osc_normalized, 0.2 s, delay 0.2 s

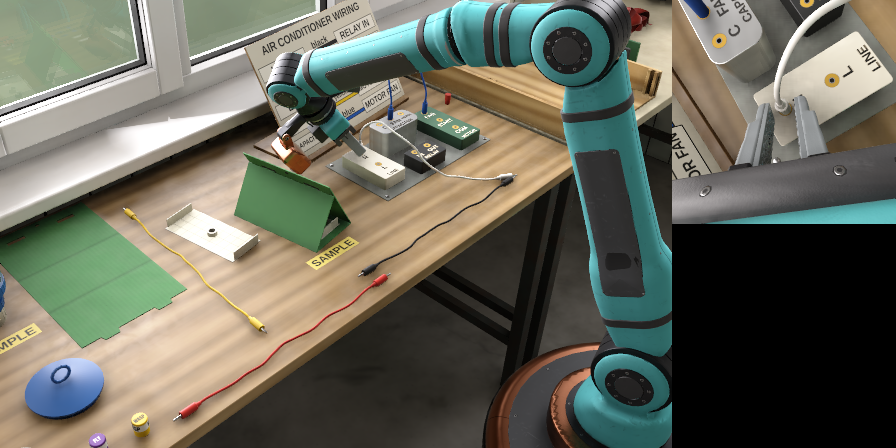R 718 -68 53, -30 -53 -79, -87 50 0, 21. Base. Camera -52 1072 885, 47 -65 -60, -81 -58 0

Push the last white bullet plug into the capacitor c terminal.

[0.028, 0.055, 0.094, 0.009, -0.011, -0.028, 0.62, 0.000, 0.000, 0.000]
